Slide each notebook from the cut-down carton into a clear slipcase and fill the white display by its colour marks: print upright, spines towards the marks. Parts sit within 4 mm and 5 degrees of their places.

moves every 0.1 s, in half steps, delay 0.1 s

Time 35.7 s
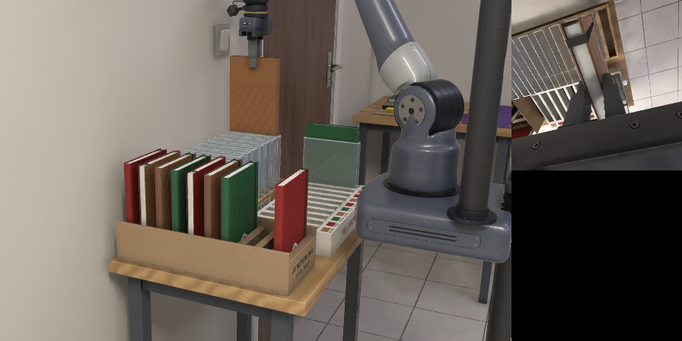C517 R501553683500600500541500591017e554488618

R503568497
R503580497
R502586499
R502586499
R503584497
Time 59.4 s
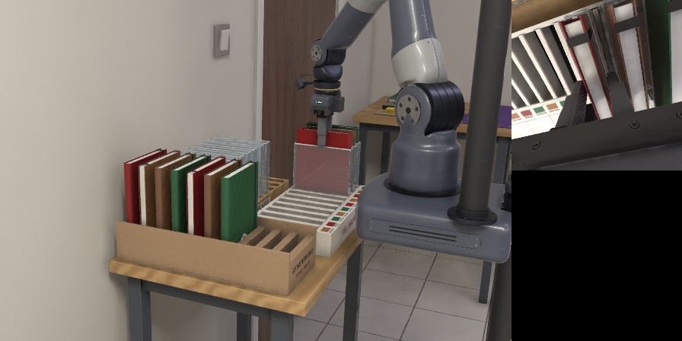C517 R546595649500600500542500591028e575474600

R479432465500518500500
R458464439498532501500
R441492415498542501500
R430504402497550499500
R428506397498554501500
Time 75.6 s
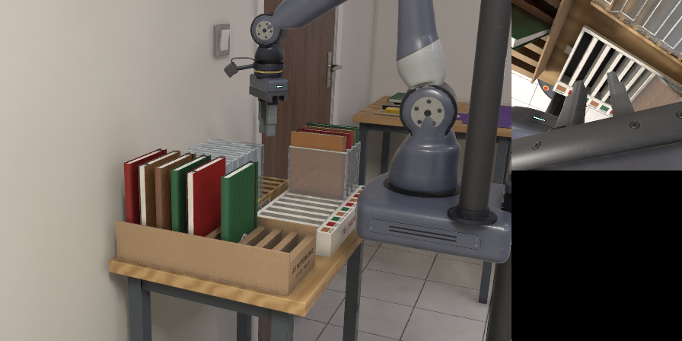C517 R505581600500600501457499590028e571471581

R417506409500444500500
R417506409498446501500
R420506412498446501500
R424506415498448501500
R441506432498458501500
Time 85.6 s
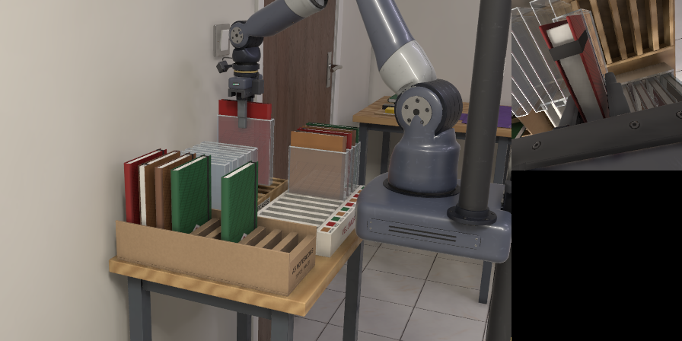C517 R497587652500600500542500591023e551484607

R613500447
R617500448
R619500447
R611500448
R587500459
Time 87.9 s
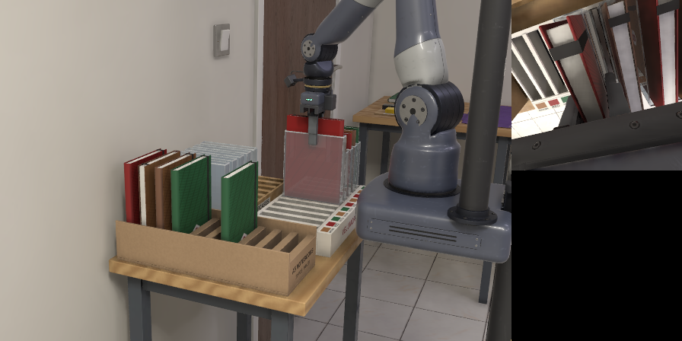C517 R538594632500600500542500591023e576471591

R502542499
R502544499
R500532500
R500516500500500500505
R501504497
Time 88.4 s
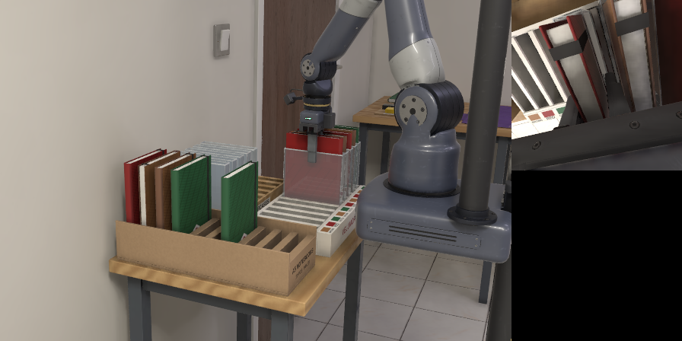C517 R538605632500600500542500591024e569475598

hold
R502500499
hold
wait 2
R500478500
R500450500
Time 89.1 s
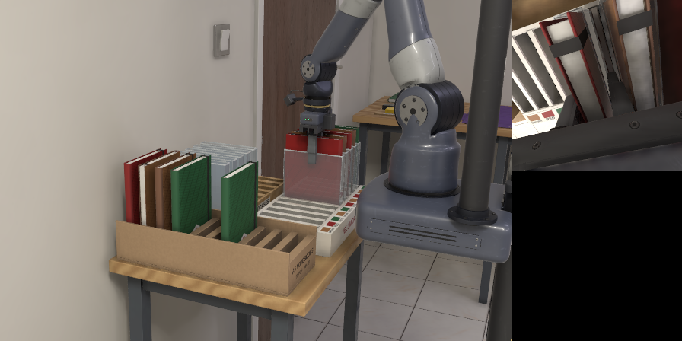C517 R538605632500600500542500591028e568475599

R500418500
R499398496
R494408485500506500500
R485432471500516500500
R467462446500534500500
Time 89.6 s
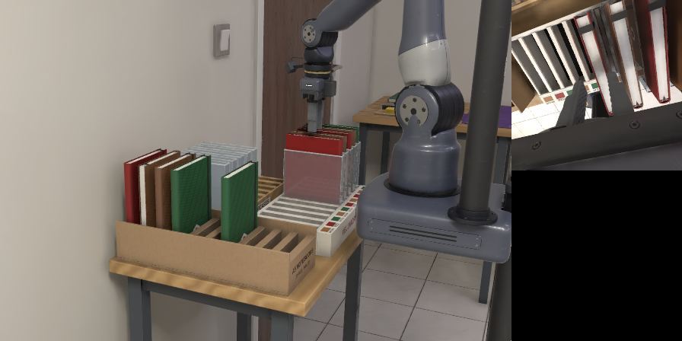C517 R537583630500600501545500589028e581470585

R452488422500548500500
R442502406498558501500
R440506401498562501500
R438508397498564501500
R436506396498564501500
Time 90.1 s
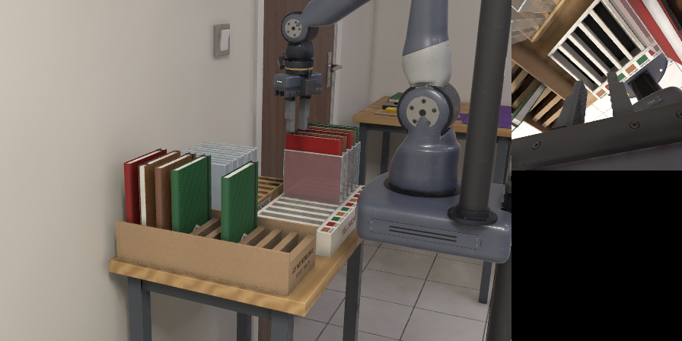C517 R523580607500600501582499557028e583469579

R436506396498564501500
R436508396498564501500
R436508398499564503500
R436506396499564503500
R438506397498562501500
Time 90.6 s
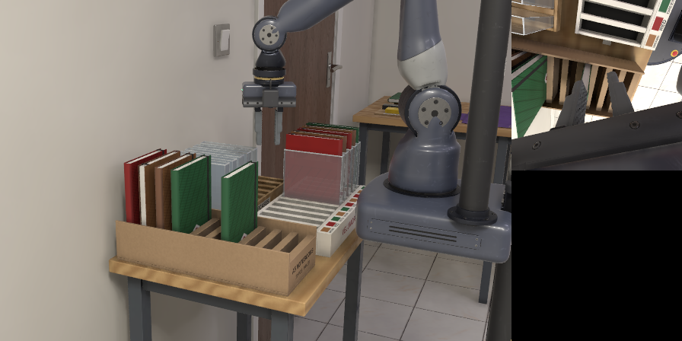C517 R505582579500600501600500501028e573470576

R440506403498560501500
R452506422498548501500
R467504446498532501500
R484502474499518503500
hold
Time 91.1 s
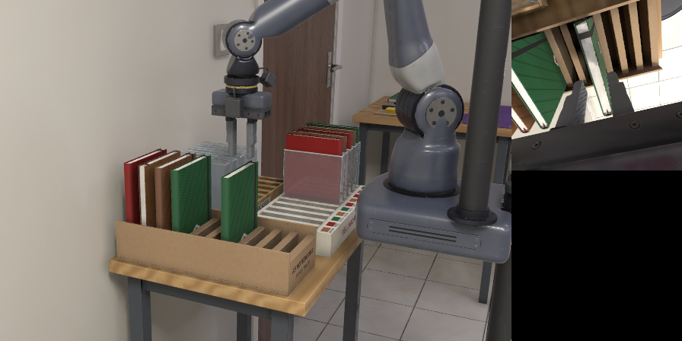C517 R492583559501600501591500459028e560474569

R501500502498500501500
hold
hold
R503516501
R501534502
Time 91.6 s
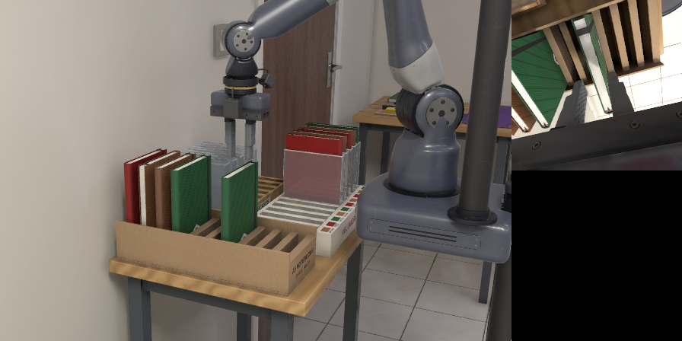C517 R492584558500600500591500458028e559474569

R501548502
R501550502
R503540501
R503524501501500502484
R503510501
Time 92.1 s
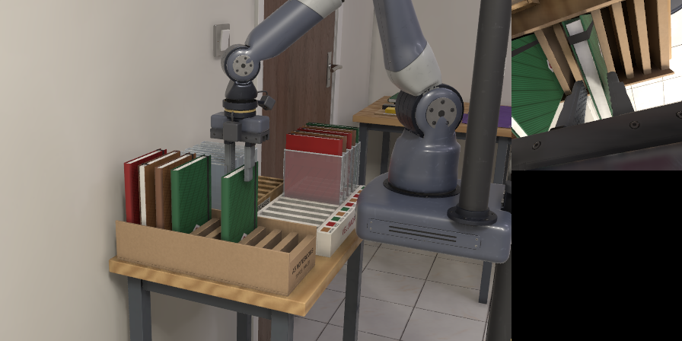C517 R492596559500600500591500458028e552477568

R503502501500500500500
hold
R501496502
R501482502500500500495
R501460502
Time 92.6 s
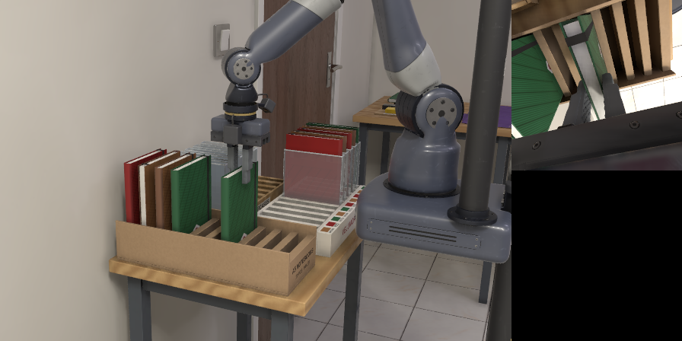C517 R492596559500600501591500458017e552478568

R501432502
R503410501
R502390499
R503380501
R502374506
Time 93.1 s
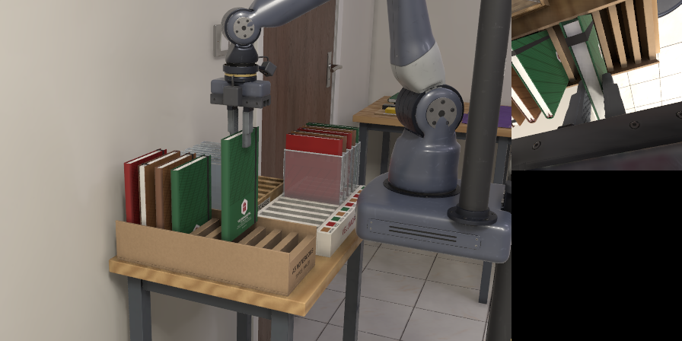C517 R492574558500600501591500458017e563473570

R504376511
R508382521
R511392530499498503500
R509418541499490503500
R502448552500480500500
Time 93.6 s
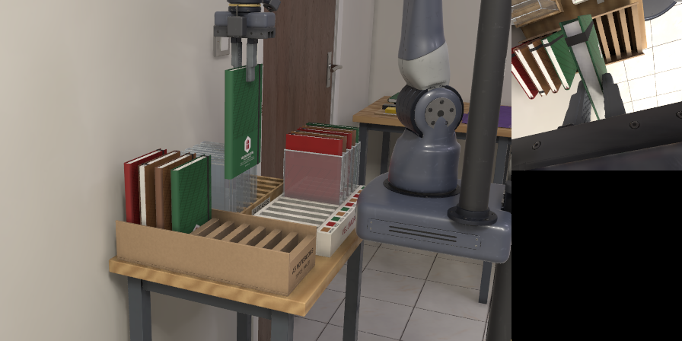C517 R494543564499600500591501459017e577470573

R492476577502462499500
R485490604500444500500
R484498617500436500500
R483500621500434500500
R484498619503434501500
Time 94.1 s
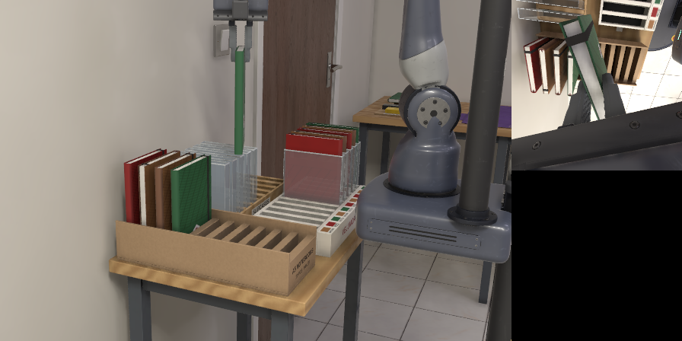C517 R491538588500600500600500503017e576470576

R483498621503434501500
R483498620502434499500
R483498621500432500500
R484502617500434500500
R484510613503438501500
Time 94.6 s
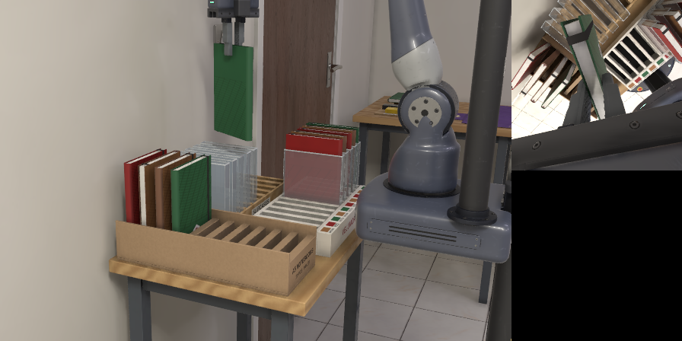C517 R487538621500600499579500561017e565473585

R487524603503444501500
R492534586500452500500
R493538567500464500500
R496532546500476500500
R500516523502486499500
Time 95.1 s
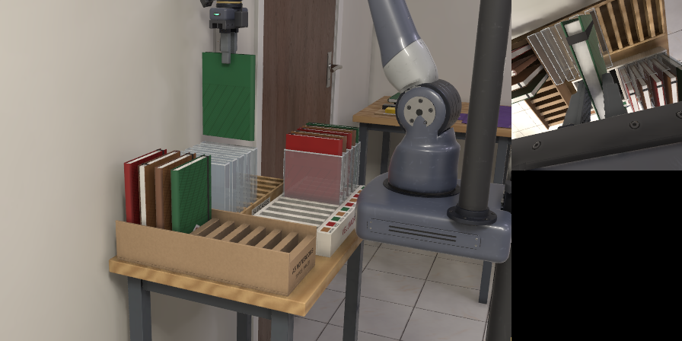C517 R484547645500600500546500589017e555479597

hold
hold
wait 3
R504496499
hold
hold
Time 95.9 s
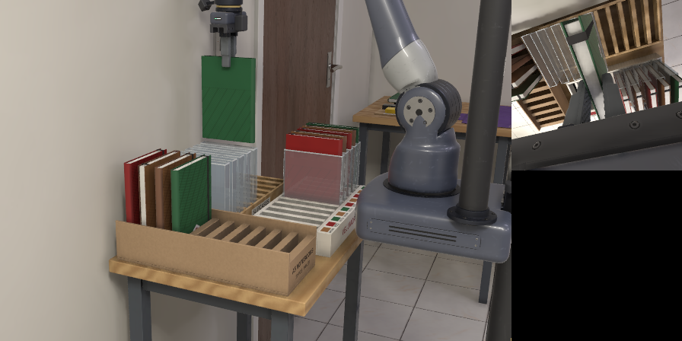C517 R484548647501600501542499591017e554480599

R502496499
hold
R502498499
R501504497
R501504497
hold
R502498499
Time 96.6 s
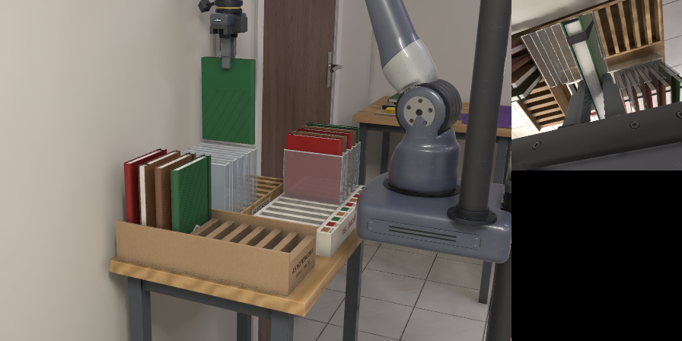C517 R484549646501600501542499591017e554480599

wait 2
R504498499
R504502499
R503504501
R503506501
R502506499
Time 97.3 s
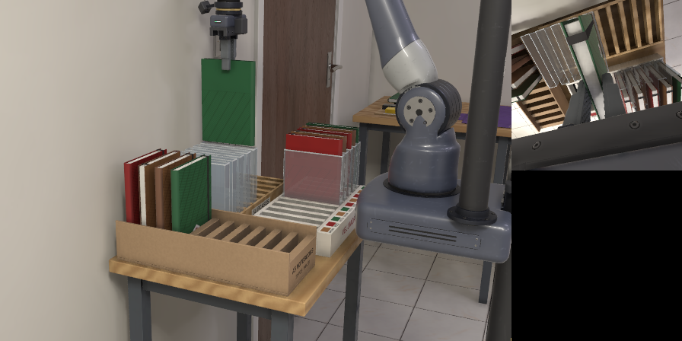C517 R484550646501600501542499591017e554480599

R502506499
R502506499
R502506499
R502504499
hold
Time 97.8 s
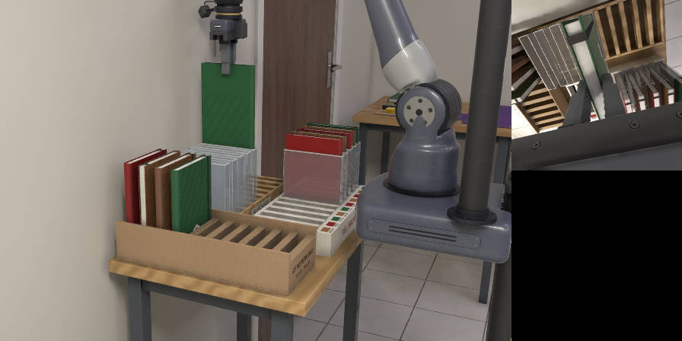C517 R484553646501600501542499591017e553481599

hold
hold
R504520500
R504546500
R502566499
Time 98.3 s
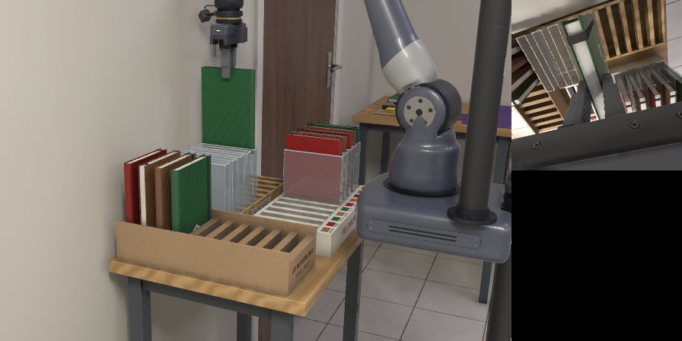C517 R484557646500600501542499591017e553481599

R502578499
R504586499498500501500
R504584500
R504584500500500500500
R502580499
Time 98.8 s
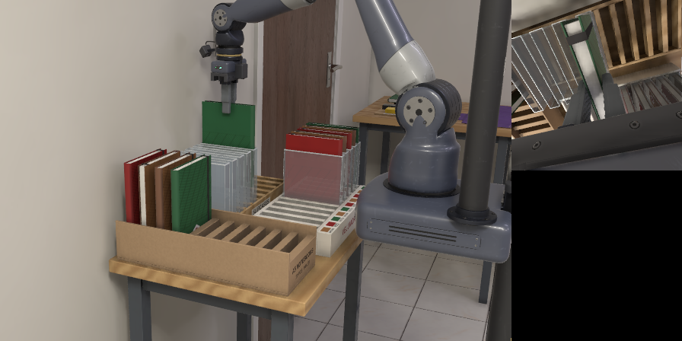C517 R484580647500600500542500591017e548484603

R501564497
R504548499
R504528499
R502516499500500500514
R502504499
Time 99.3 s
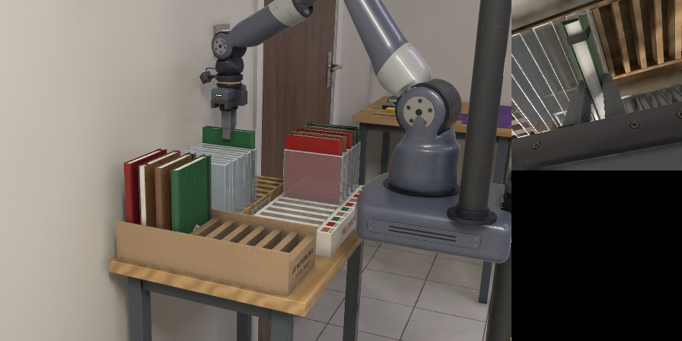C517 R484594646500600500542500591017e543489606

hold
hold
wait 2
R501514502
R501528502
R502538499
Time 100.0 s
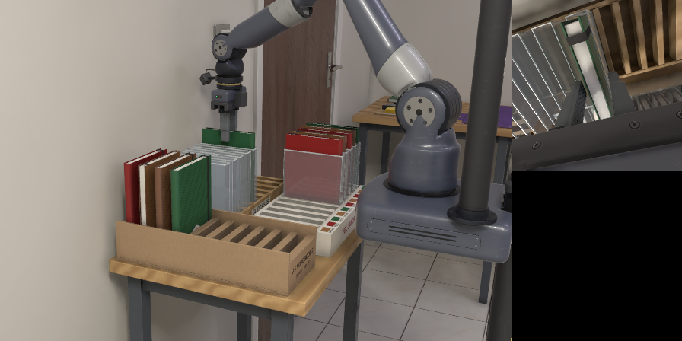C517 R484596647500600500542500591031e542490607

R502540499
R502534499
R500522500501500502490
R502510499
R502502499500500500500
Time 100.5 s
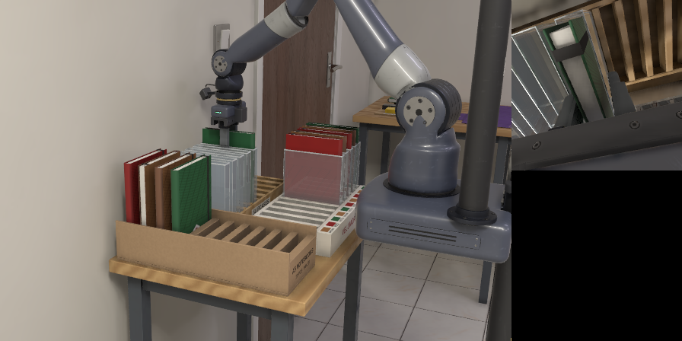C517 R484605647500600500542500591029e539493609

hold
R502496499
R502482499
R502460499
R504430499
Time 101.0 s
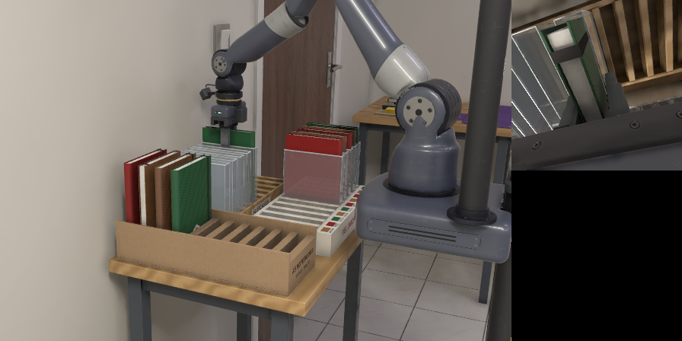C517 R484604647500600500542500591023e539493609

R511412496
R531424486
R556450477
R584478462
R605494455
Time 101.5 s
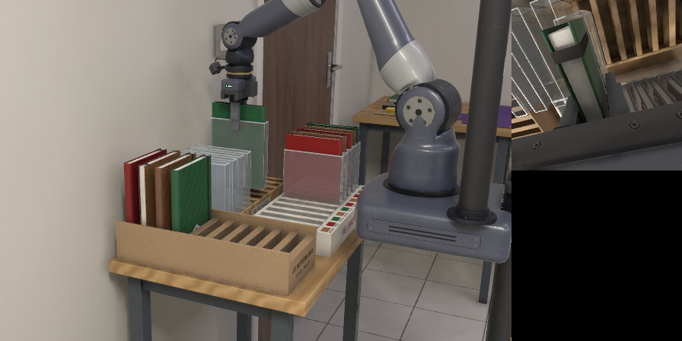C517 R493587643500600500542500591023e550484602

R617500448
R621500447
R615500449
R612500450
R590500460
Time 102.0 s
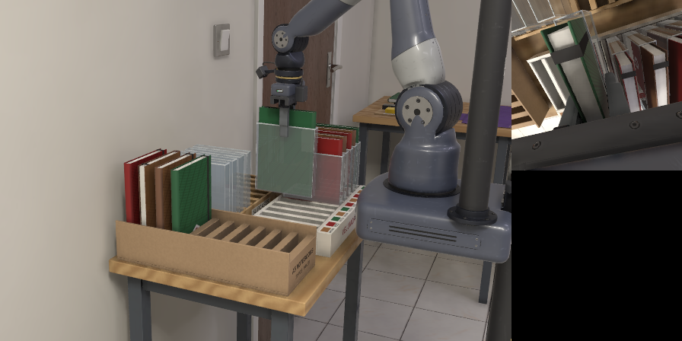C517 R523588629499600501542500591023e570473591

R562498473
R531498486
hold
hold
hold
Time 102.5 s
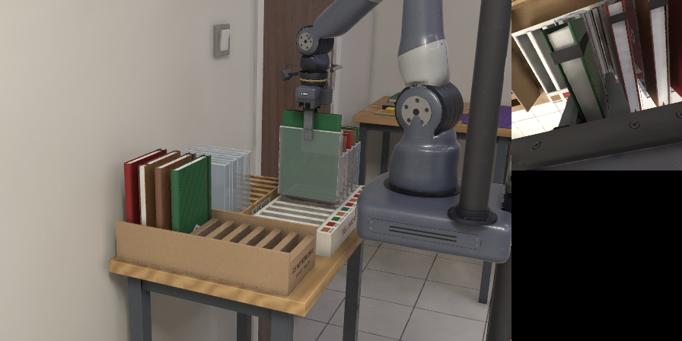C517 R534588623500600500542500591023e580470584

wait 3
R501498502
hold
hold
R500496500
hold
R500502500
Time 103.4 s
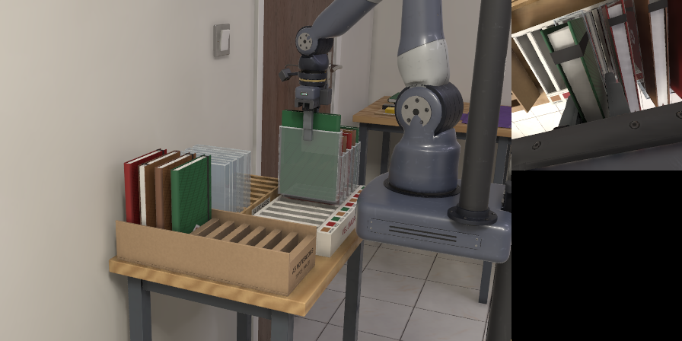C517 R534589624500600500542500591023e579470584

R500514500
R500522500
R500520500
R501520502
R503530501
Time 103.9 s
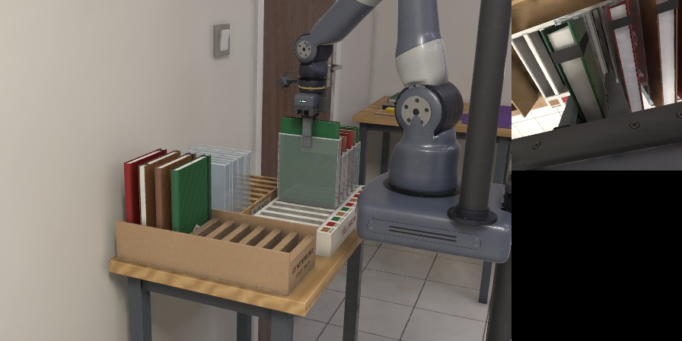C517 R534593624500600500542500591023e576471587

R502542499
R502546499
R500538500
R501522502
R502510499500500500505
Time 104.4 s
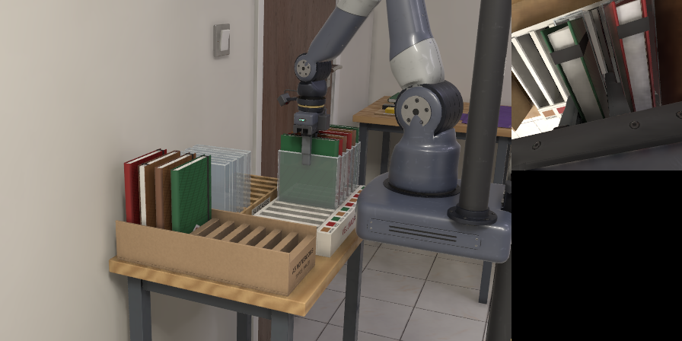C517 R534605624500600500542500591023e568474594

R502502499
hold
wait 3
R502476499
R502448499
R500414500
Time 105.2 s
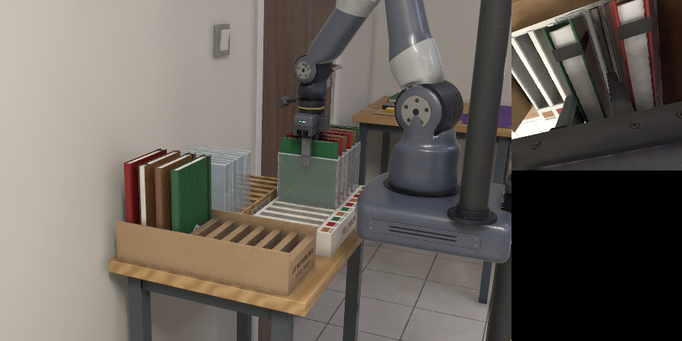C517 R534604624500600500542500591028e568474594

R497396497500502500500
R488406490500508500500
R471434479500518500500
R441466462500534500500
R416492446498550501500
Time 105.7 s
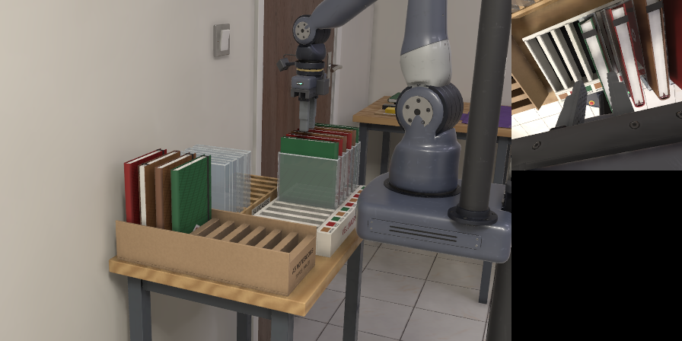C517 R531581621500600501548499588028e583469581

R400504437498558501500
R396506432498562501500
R398506431498562501500
R396506432498564501500
R396506432498562501500
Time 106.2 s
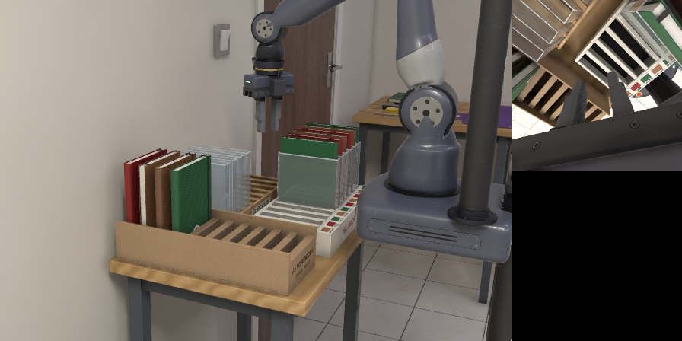C517 R505581605500600501586499552028e569472582

R396506432499562503500
R393506431499564503500
R396506432498562501500
R397506434498562501500
R404506436501560502500
